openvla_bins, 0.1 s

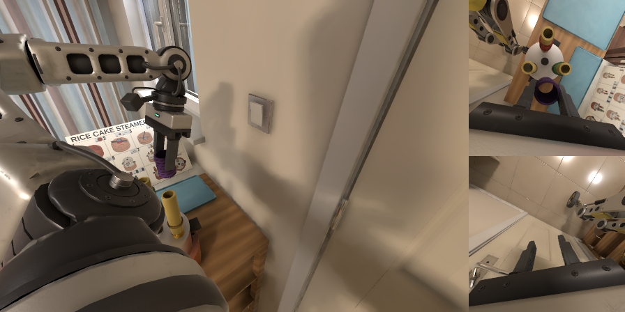R 387 435 -131, 0 84 54, -97 -13 20, 44. L -165 10 438, -21 92 34, -73 -38 56, 41. Base. Head 55 33. Camera 581, 0 -84 -54

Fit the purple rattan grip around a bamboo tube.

128 128 128 128 128 128 102 130 133 115 127 112 118 71 128 128 128 128 128
